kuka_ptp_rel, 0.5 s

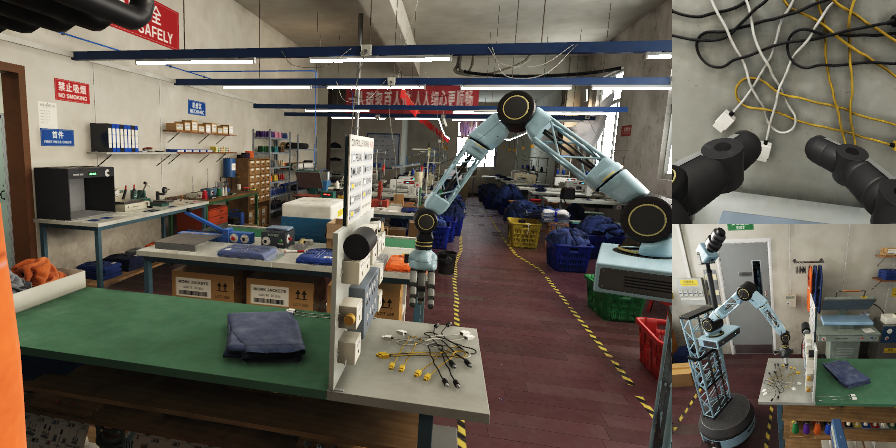R joints 5 47 14 104 -23 31 -88, 717 63 188, 1 -2 -100, -39 92 -2, 33, tips 0 -30 176, 30 122 160, 0 26 178, -30 124 158. Torso joints 711. Base. Camera 139 1655 702, 50 -85 -15, -86 -51 3

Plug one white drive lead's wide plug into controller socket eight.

PTP_REL {A1 -1.37, A2 9.95, A3 -1.99, A4 -8.36, A5 -3.68, A6 -8.78, A7 -0.55}
GRIP(27.0)
SET_thumb({thumb_x 0.0, thumb_y 0.8, thumb_z -0.2})
SET_index({index_x 0.0, index_y -0.4, index_z 1.7})
SET_middle({middle_x 0.0, middle_y -0.6, middle_z -0.6})
SET_ring({ring_x 0.0, ring_y 0.3, ring_z -1.0})
